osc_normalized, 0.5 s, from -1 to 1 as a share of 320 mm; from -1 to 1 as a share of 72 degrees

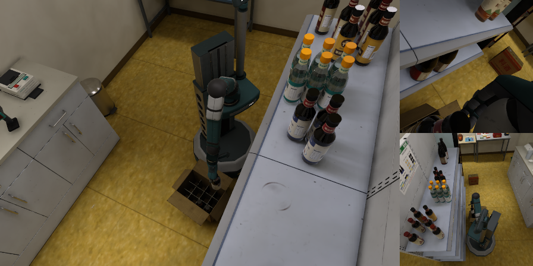R 370 -333 652, -17 12 -98, 70 -69 -21, 23, tips 15 27 124, 20 68 126, 4 61 124. Base. Camera 900 -599 2104, -49 21 -85, 53 84 -10

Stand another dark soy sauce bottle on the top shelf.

[0.009, -0.008, 0.042, 0.000, 0.000, 0.000, 0.85, 0.000, 0.000, 0.000, 0.000, 0.000, 0.000, 0.000, 0.000, 0.000, 0.000, 0.000, 0.000]
